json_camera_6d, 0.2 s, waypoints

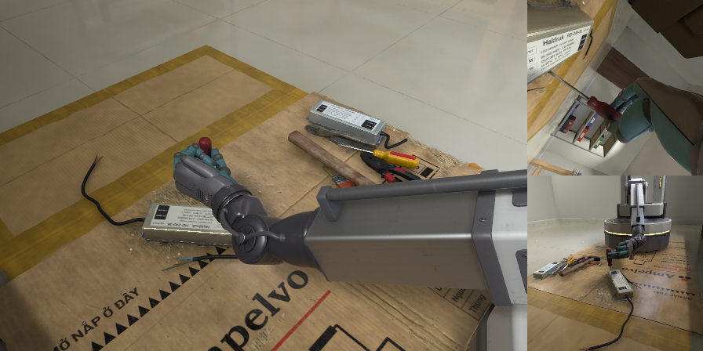R -104 -38 741, 4 -65 76, -100 -8 -1, 16, tips 14 32 121, 23 63 122, 6 63 123, -8 29 64, -17 31 56. Camera 655, 0 -73 -68
{"arm": {"position": [-0.104, -0.038, 0.741], "rotation": [-0.070, 0.754, 0.653, -0.997, -0.080, -0.015], "gripper": 0.016, "thumb": [0.014, 0.032, 0.121], "index": [0.023, 0.063, 0.122], "middle": [0.006, 0.063, 0.123], "ring": [-0.008, 0.029, 0.064], "little": [-0.017, 0.031, 0.056]}}

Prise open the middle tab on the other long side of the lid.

{"arm": {"position": [-0.106, -0.033, 0.741], "rotation": [-0.067, 0.756, 0.651, -0.997, -0.073, -0.018], "gripper": 0.001, "thumb": [0.022, 0.072, 0.097], "index": [0.020, 0.042, 0.115], "middle": [0.005, 0.037, 0.108], "ring": [-0.008, 0.029, 0.063], "little": [-0.016, 0.031, 0.058]}}
